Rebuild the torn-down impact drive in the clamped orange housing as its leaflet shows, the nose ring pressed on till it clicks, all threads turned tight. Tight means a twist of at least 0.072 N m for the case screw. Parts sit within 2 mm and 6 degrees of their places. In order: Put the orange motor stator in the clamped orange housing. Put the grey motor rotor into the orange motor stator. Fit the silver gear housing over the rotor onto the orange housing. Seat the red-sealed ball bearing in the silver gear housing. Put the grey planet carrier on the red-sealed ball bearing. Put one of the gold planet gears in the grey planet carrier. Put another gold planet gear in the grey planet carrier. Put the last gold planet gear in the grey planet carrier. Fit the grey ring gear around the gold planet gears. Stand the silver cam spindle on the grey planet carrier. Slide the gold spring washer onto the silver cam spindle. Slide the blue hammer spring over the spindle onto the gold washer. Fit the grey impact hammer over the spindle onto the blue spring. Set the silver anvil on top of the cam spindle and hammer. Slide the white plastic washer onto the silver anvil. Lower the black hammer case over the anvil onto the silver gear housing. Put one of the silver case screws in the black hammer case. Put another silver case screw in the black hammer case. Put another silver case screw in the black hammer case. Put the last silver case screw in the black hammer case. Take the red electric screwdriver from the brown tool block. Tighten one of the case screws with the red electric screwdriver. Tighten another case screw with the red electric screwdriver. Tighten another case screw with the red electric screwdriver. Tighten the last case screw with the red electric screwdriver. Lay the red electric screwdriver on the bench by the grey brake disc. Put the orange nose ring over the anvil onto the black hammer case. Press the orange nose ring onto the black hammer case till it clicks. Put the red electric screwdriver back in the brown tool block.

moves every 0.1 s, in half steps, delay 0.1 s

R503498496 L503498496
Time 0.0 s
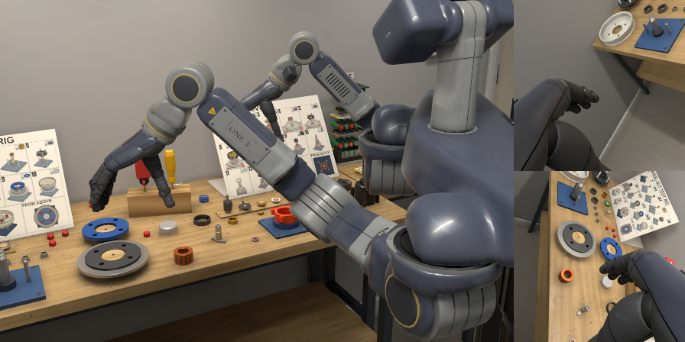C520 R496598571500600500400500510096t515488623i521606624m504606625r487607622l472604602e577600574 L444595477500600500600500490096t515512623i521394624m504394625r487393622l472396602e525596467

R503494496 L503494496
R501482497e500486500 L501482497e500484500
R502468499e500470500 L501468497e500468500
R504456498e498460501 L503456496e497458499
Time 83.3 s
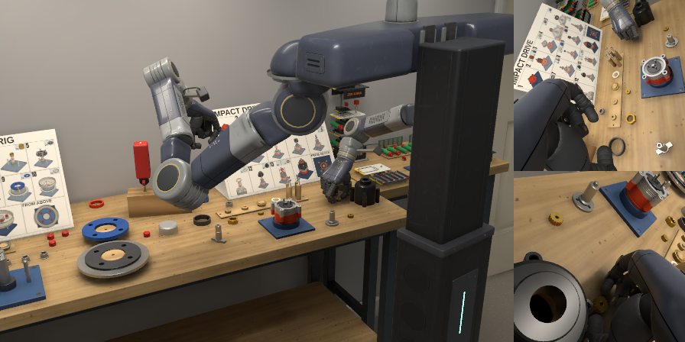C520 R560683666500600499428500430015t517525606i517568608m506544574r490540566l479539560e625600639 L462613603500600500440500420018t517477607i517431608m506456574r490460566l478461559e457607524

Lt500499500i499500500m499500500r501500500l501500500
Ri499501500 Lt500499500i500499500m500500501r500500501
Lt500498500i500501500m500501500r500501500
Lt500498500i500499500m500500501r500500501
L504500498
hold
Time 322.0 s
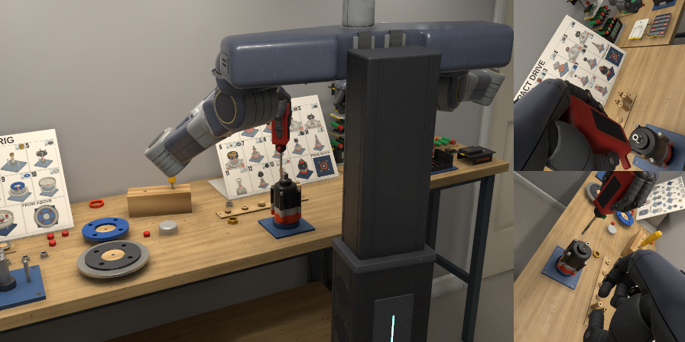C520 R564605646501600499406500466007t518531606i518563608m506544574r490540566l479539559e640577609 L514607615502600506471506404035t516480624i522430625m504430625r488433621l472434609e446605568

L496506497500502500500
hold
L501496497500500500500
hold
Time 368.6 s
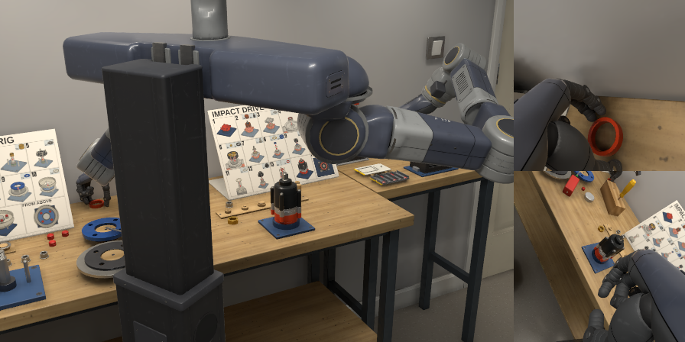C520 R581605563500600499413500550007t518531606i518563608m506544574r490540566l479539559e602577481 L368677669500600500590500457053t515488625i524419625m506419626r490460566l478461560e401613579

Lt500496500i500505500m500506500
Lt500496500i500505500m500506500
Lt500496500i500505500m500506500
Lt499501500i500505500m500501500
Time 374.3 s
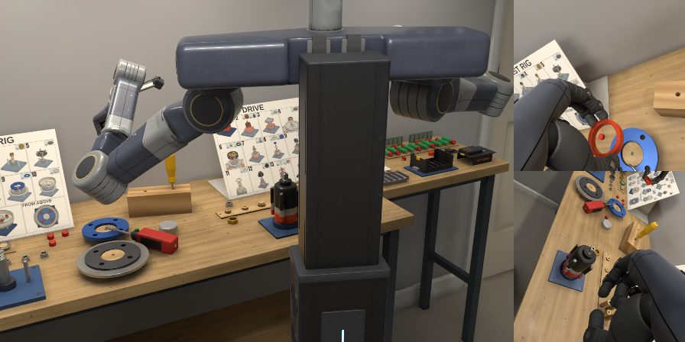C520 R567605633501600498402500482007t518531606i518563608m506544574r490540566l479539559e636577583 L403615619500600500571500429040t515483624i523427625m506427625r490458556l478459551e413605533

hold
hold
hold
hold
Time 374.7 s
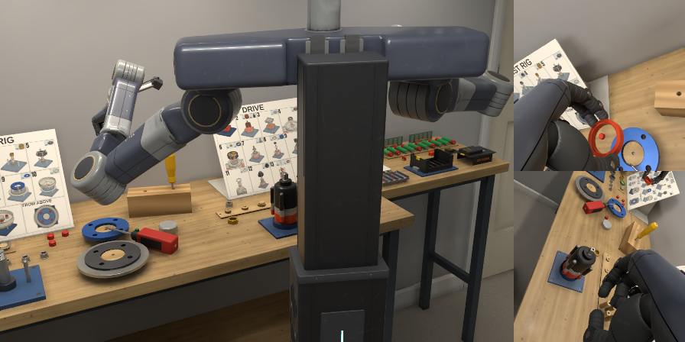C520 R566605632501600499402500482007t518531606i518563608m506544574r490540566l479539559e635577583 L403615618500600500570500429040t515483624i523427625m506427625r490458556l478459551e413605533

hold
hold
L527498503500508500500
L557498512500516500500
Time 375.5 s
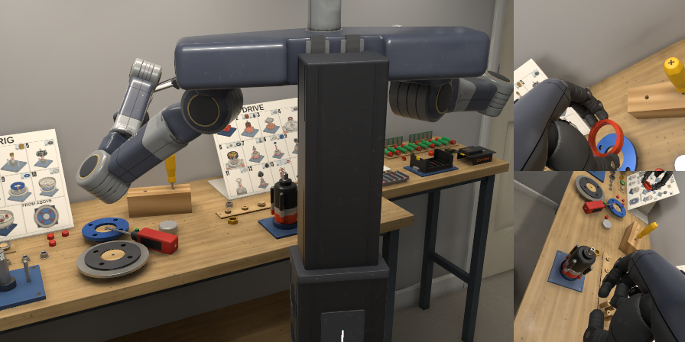C520 R567605632501600499402500482007t518531606i518563608m506544574r490540566l479539559e635577583 L422615623500600500556500417040t515483624i523427625m506427625r490458556l478459551e415606540

L598498524502530499500e509496541
L598498524502530499500e512496543
L598500521500530500500e514496547
L598502517500530500500e516496546
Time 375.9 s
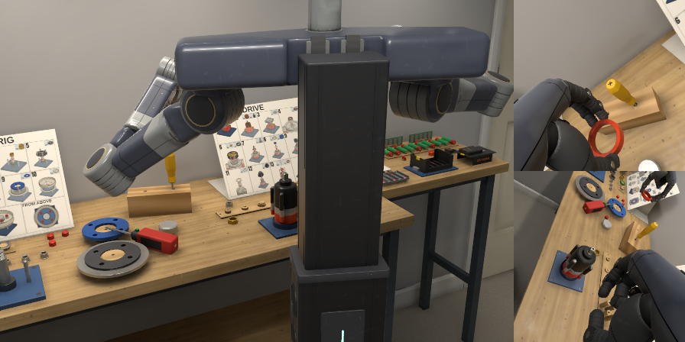C520 R567605632501600499402500482007t518531606i518563608m506544574r490540566l479539559e635577583 L440615628500600500538500408040t515483624i523427625m506427625r490458556l478459551e416606546

L599504509500528500500e519498542
L599504505499528498500e520498541
L600506500501530497500e522500540
L600508495502530499500e524502539
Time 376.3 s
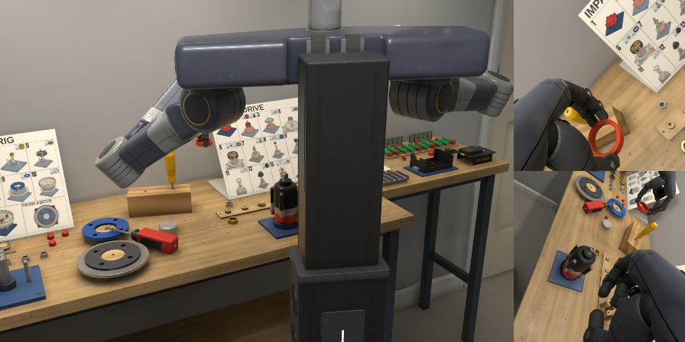C520 R567605632501600499402500482007t518531606i518563608m506544574r490540566l479539559e635577583 L463616631500600500517500401040t515483624i523427625m506427625r490458556l478459551e420605556

L599510489500528500500e527504537
L598512483500528500500e530504534
L598516478500528500500e529504532
L597516476501526497500e532504533
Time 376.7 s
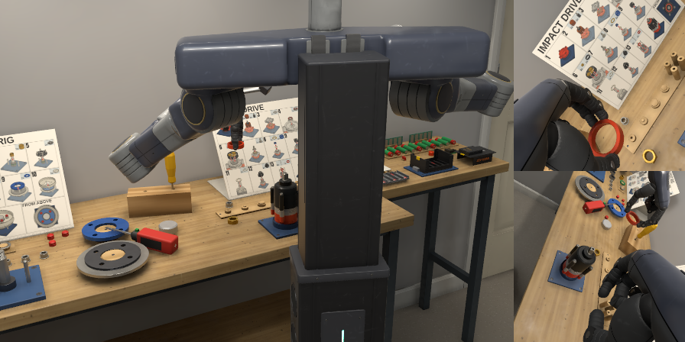C520 R567605632501600499402500482007t518531606i518563608m506544574r490540566l479539559e635577583 L487619629500600500492500400040t515483624i523427625m506427625r490458556l478459551e428605566

L597514476501526497500
L592516477500528500500
L582526480500524500500
L566536484500518500500
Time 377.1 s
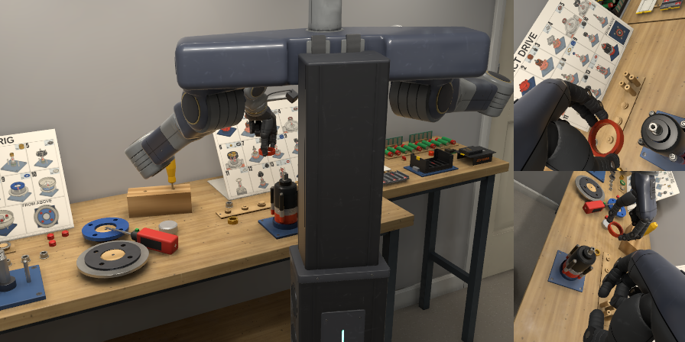C520 R567605632501600499402500482007t518531606i518563608m506544574r490540566l479539559e635577583 L506622624500600500474500404040t515483624i523427625m506427625r490458556l478459551e434606572

L539544488500512500500e514516497
L512544493e500518484
L501526497
L499506498501500497500
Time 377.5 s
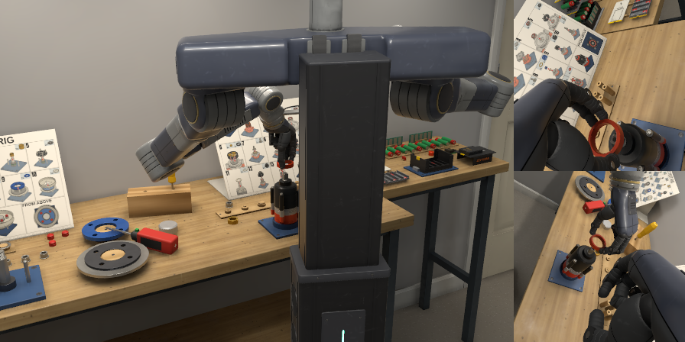C520 R567605632501600499402500482007t518531606i518563608m506544574r490540566l479539559e635577583 L516632622500600500465499406040t515483624i523427625m506427625r490458556l478459551e438610571

hold
hold
hold
L496500497
L495500498
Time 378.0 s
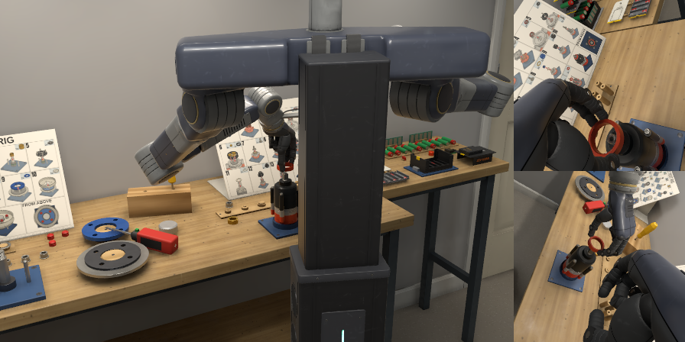C520 R567605632501600499402500482007t518531606i518563608m506544574r490540566l479539559e635577583 L516632622501600500465500407040t515483624i523427625m506427625r490458556l478459551e438610571

hold
hold
hold
L501512502499500498500
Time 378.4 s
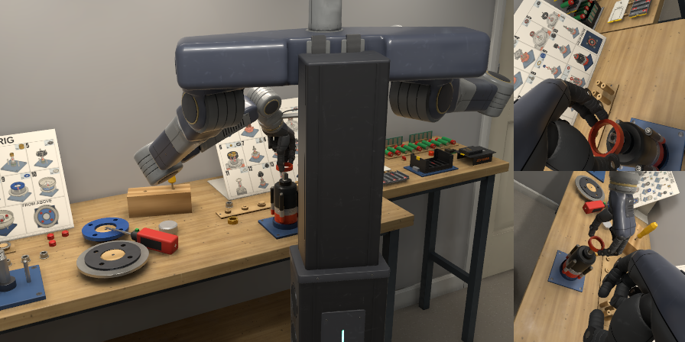C520 R567605632501600499402500482007t518531606i518563608m506544574r490540566l479539559e635577583 L516633622501600500465500406040t515483624i523427625m506427625r490458556l478459551e438611571

L502524504
L501532502497500499500
L500532500
L501528497
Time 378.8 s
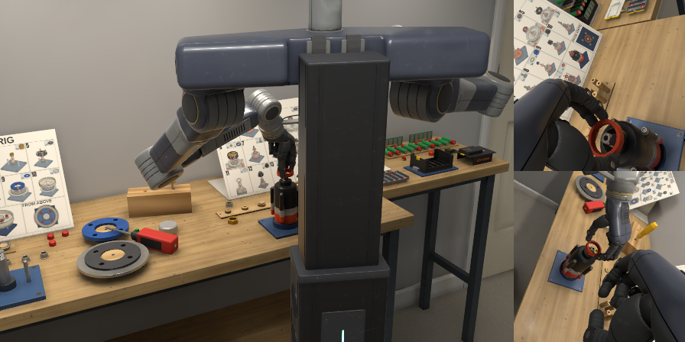C520 R567605632501600499402500482007t518531606i518563608m506544574r490540566l479539559e635577583 L516638623501600498464499407040t515483624i523427625m506427625r490458556l478459551e438613569

L500520496
L499514498
L499514498
L498510496t502488499i500506499r500499499l500499500
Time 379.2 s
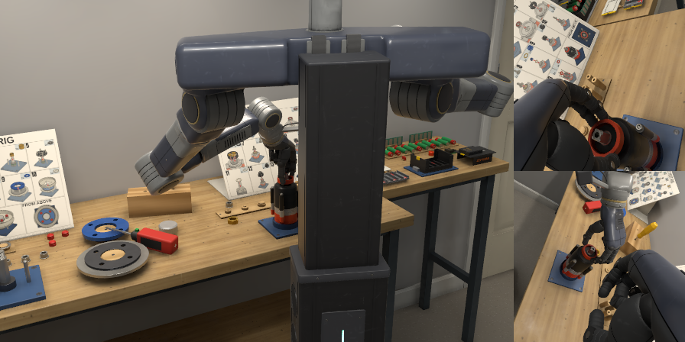C520 R567605632501600499402500482007t518531606i518563608m506544574r490540566l479539559e635577583 L516643623501600498464499407040t515482624i523427625m506427625r490458556l478459551e438615566

Le496496500
hold
hold
Lt501491499i499505499m500505499
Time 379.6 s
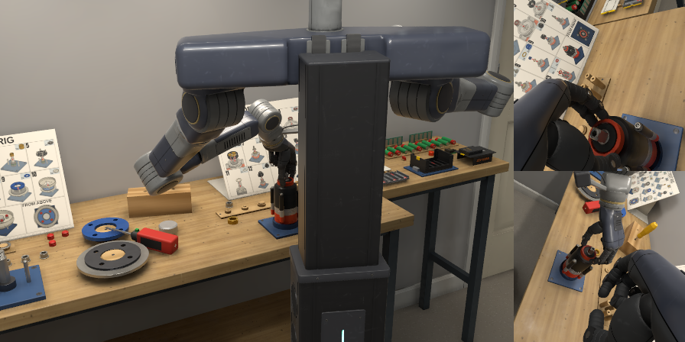C520 R567605632501600499402500482007t518531606i518563608m506544574r490540566l479539559e635577583 L516644623501600498465499407040t516483625i524427625m506427625r490457556l478458551e438615566

Lt500497500i500502500m500502500
Lt500501500i500499500m500499500
Lt500502500i500498500m500498500
Lt500503500i500497500m500497500
Lt500503500i500497500m500497500
Lt500502500
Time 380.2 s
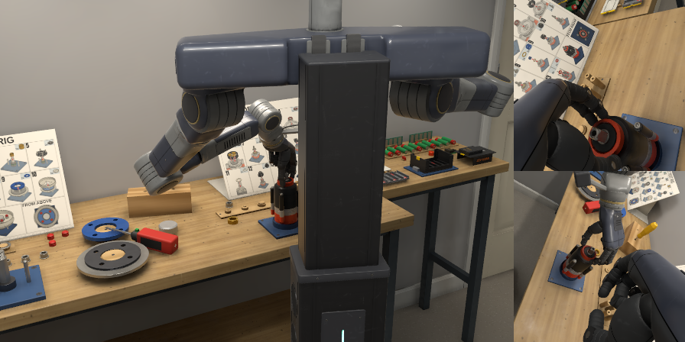C520 R567605632501600499402500482007t518531606i518563608m506544574r490540566l479539559e636577583 L516644623501600498464499407045t516485625i524425625m506424626r490457556l478458551e438615566

Lt500500499i500498500r500501502l500500502
Lr500502506l501502505
L499496498t499499500r500501505l501503504
L499492498t499499500r500501503l501502504
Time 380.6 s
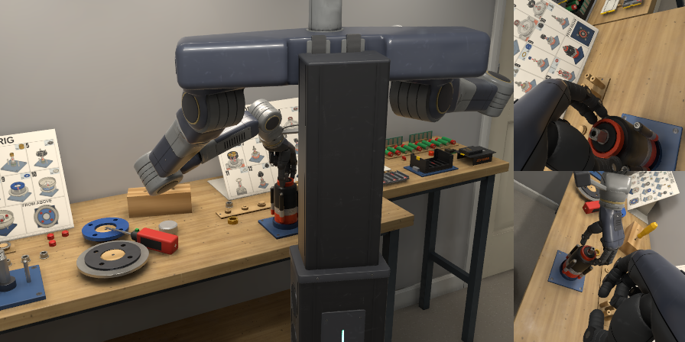C520 R567605632501600499402500482007t518531606i518563608m506544574r490540566l479539559e635577583 L516644623501600498464499407048t516486624i524422625m506422626r490459558l478459553e438615566

L499486498r500502503l500500503
L498482496r500502503
Lr500500502l500500502
L500496496r500500502
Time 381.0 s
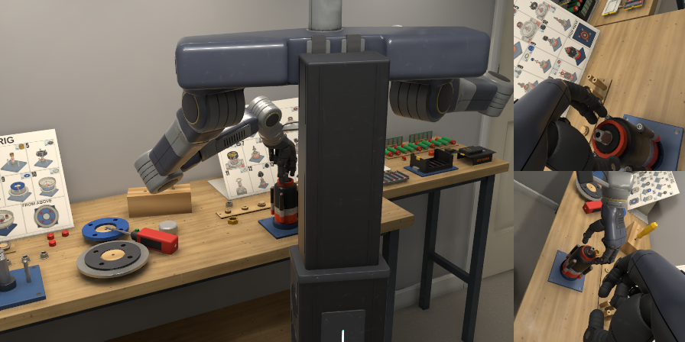C520 R567605632501600499402500482007t518531606i518563608m506544574r490540566l479539559e635577583 L516641623501600498465499407048t515485624i524422625m506422626r490461563l478460558e438614567

hold
Lr500500502l501500501
Lt500496500i500504500m500505500r500499501
Lt500495500i500505500m500506500
Li500505500m500506500
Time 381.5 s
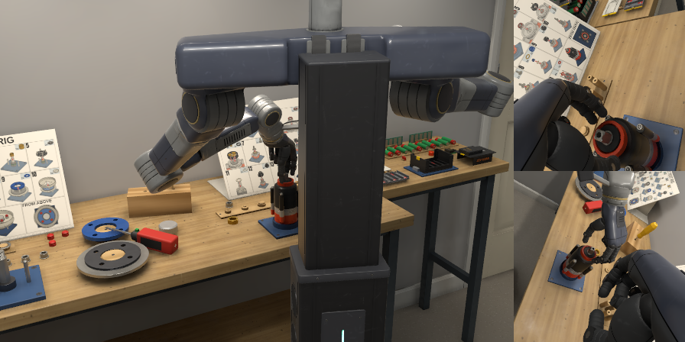C520 R567605632501600499402500482007t518531606i518563608m506544574r490540566l479539559e635577583 L516641623501600498464499407046t515484624i524423625m506423626r490460566l479461560e438614567

Lt500496500i500505500
Lt500496500
Li499502500m500503499
Lt501484496i499508498m500509497r500500498l500500498
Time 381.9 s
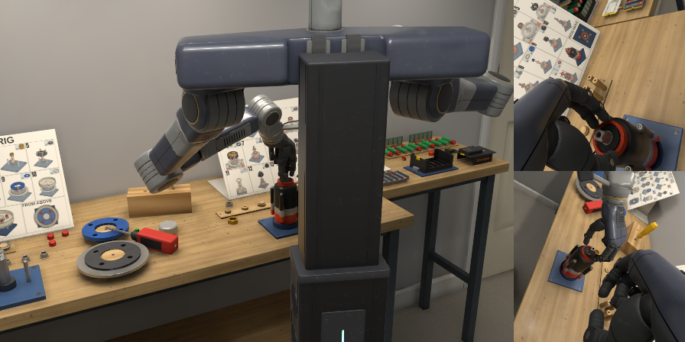C520 R567605632501600499402500482007t518531606i518563608m506544574r490540566l479539559e635577583 L516641623501600498465499407034t515479624i524429625m506429626r490460566l479461560e438614567

Lt500499500i499500500m500499500r499500500l500501500
Li500498500m500497501r500500501
L499500498t499507502l500500501
L499502498
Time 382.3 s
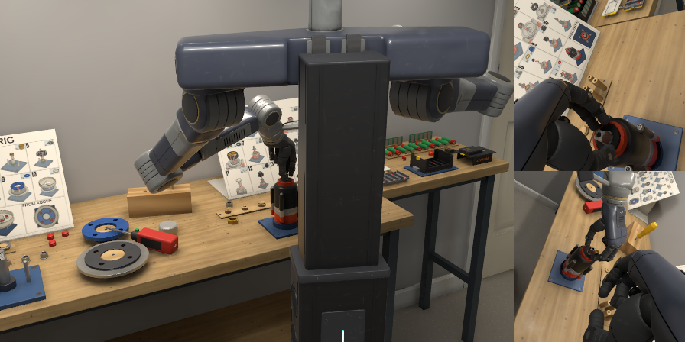C520 R567605632501600499402500482007t518531606i518563608m506544574r490540566l479539559e635577583 L516641623501600498465499407027t515474624i523431625m506431625r490460566l479461559e438614567

L499508498
L499510498
L498512496
L498518496m500499501
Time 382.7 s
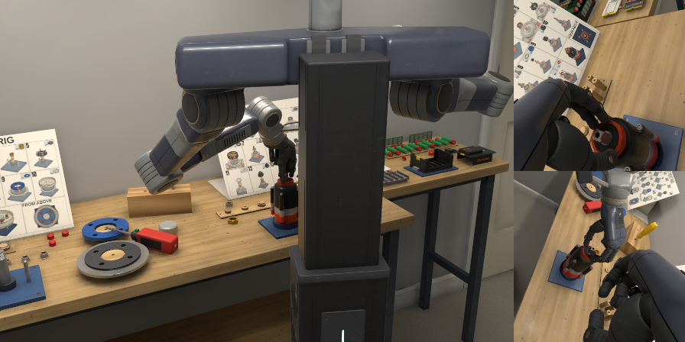C520 R567605632501600499402500482007t518531606i518563608m506544574r490540566l479539559e635577583 L516642623501600499464499407031t515477625i523430625m506431625r490460566l479461560e438615566

L498522496
L498524496m500498502
L498526496
L498526496m501497503
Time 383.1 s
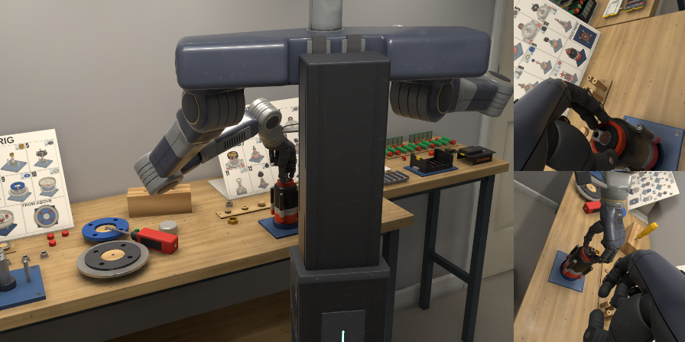C520 R567605632501600499402500482007t518531606i518563608m506544574r490540566l479539559e635577583 L516642623502600500464501407031t515477624i523430625m506431624r490460566l479461560e438615566

L497524495
L497520495t501494499i500501500m500498502r500500499
L497514495t501487497i500504499m500502500r500500497l500500497
L497506495t501481495i499508498m500505499l501500497
L497500495t501484496m500505500r500500497
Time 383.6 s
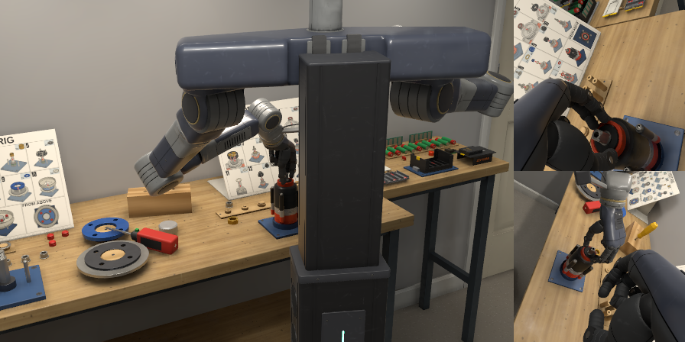C520 R567605632501600499402500482007t518531606i518563608m506544574r490540566l479539559e635577583 L516642623502600500464500407028t515475624i523431625m506431623r490460565l479461559e438615566

L498496496t501486497i499506499r500500497l501499497
L498492496t500494499i500502500m500500501
L498490496t501500500i500499500m500498501r500500497l500500498
Lt500506501m500498501r499499498l499499499
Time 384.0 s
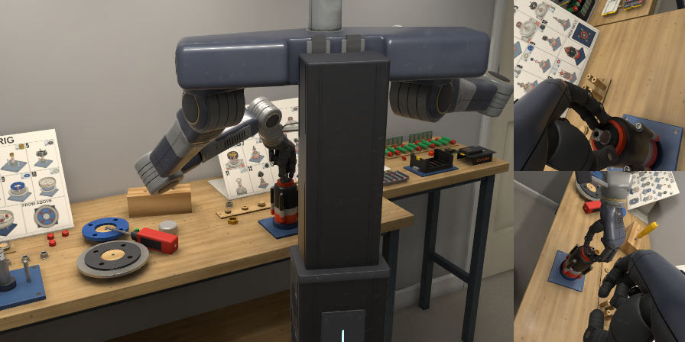C520 R567605632501600499402500482007t518531606i518563608m506544574r490540566l479539559e635577583 L516642623501600498464499407023t515470623i523432625m506432624r490460561l479460555e438615566

Lt500508501i500497501m500498501r500500503l500501502
Lr500500503l500501502
Ll500500502
Lt500505500i500496500m500496500r500500502l500500502
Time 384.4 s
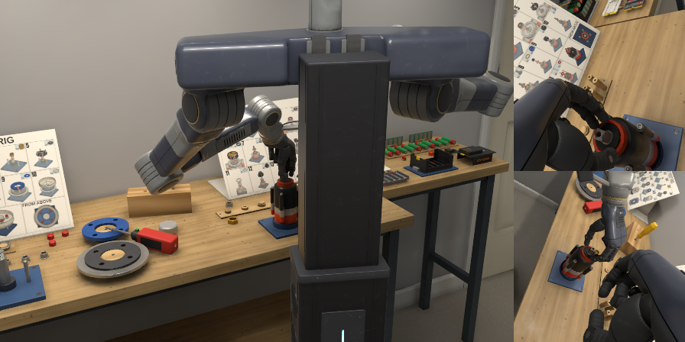C520 R567605632501600499402500482007t518531606i518563608m506544574r490540566l479539559e635577583 L516641623501600498465499407031t515476624i523429625m506430625r490460562l479461556e438615566

L500500500t500508500i500493500m500492500l500501502
Lr500500502l500501502
Lr500500502l500500502
L499500498
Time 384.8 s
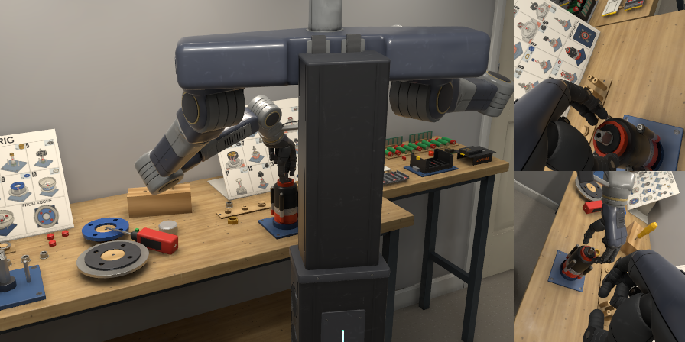C520 R567605632501600499402500482007t518531606i518563608m506544574r490540566l479539559e635577583 L516641623501600498465499407044t515483624i523423626m506423625r490460564l479461558e438615567

L499504498
L499510498e497498499
L499512498
L499510498
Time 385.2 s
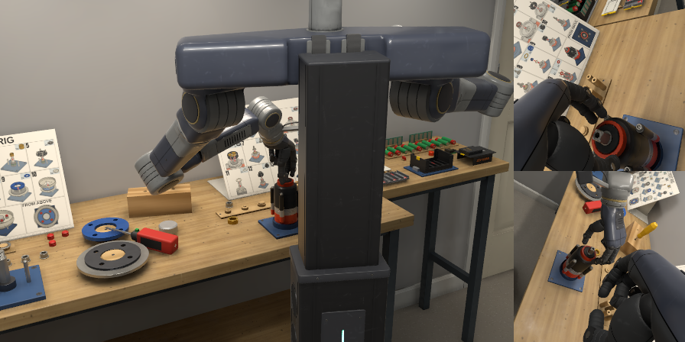C520 R567605632501600499402500482007t518531606i518563608m506544574r490540566l479539559e635577583 L516642623501600498464499407047t515484624i523422626m506422625r490460566l479461560e438615566

L499506498
L499502498
hold
hold
Lt500495500i500505500m500504500
